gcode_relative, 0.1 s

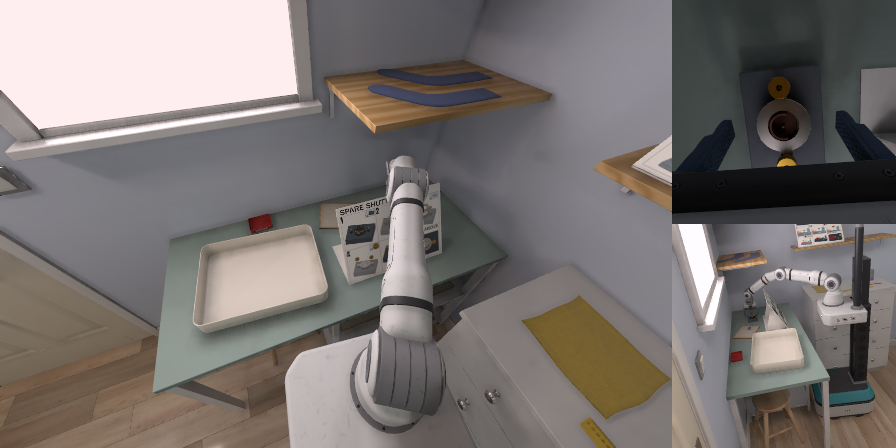R 735 -350 57, 4 -25 -97, -99 -14 0, 104. Base. Head -14 48. Camera 0 131 828, 65 -16 -74, -24 -97 0

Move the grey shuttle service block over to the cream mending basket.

G91 G1 X-0.4 Y-0.1 Z-4.9 A-0.2 B0.0 C0.1 S104.1
